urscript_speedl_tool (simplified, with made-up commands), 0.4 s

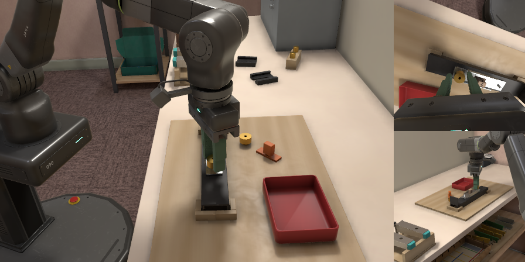R 8 409 554, 0 100 0, -38 0 93, 35. Camera 482, -3 53 85, 100 6 0

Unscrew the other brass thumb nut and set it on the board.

speedl(in_tool([0.002, 0.000, 0.002, 0.02, 0.01, 0.67]), a=5)
rq_move(174)
